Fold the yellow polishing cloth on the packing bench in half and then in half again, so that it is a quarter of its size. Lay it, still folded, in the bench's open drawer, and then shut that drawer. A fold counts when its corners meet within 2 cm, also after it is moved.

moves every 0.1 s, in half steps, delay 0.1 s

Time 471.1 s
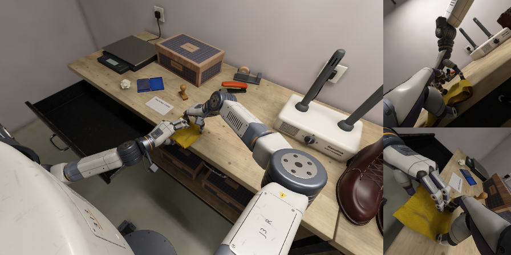C550 R507650375500600500425500566068t515505624i521588626m504588625r491533567l480535561e552584286 L493649364558564550451576458071t515496624i523411626m507411625r490460566l478461559e374651311

L500486500
L500490500t500501501
L502492500
hold
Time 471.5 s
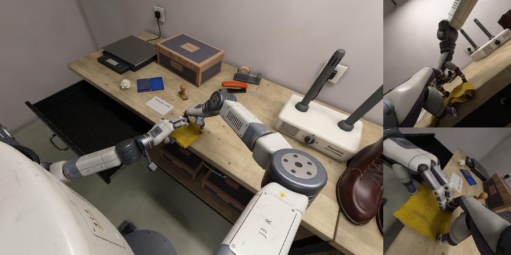C550 R507650375500600500425500566068t515505624i521588626m504588625r491533567l480535561e552584286 L493647364558564550451576458070t515496624i523411626m507411625r490460566l478461559e373651313

hold
hold
L498502502t500497500i500504500m500505500
L498504500500498500500
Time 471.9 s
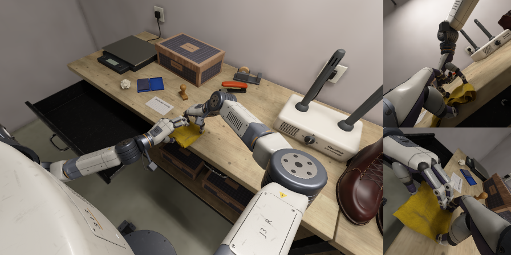C550 R507650375500600500425500566068t515505624i521588626m504588625r491533567l480535561e552584286 L493646364558564550451577458071t515496625i523411626m507411625r490460566l478461559e373651313

L498504500i500504500m500505500
L498504500t500497500i500504500m500505500
L496504499i500504500m500505500
L496504497t500497500i500504500m500505500
